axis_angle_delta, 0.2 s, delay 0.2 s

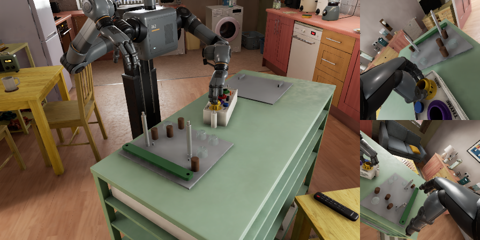R 374 -477 1227, 0 0 -100, 100 0 0, 96, tips 17 -13 122, 29 106 123, 6 107 125, -18 107 121. L 557 -132 981, 4 -2 -100, -34 94 -4, 29, tips 16 -23 123, 25 -67 125, 6 -69 124, -14 -43 56. Base. Camera 1159 -1085 1512, -57 66 -49, 77 63 -5

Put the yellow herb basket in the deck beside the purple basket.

left position: 0.0 0.0 -1.9; gripper: 1.4; thumb: 0.2 -0.8 -0.1; index: 0.0 0.6 -0.1; middle: 0.0 0.4 -0.1; ring: 0.0 0.0 0.0
base: 0.0 0.0 0.0
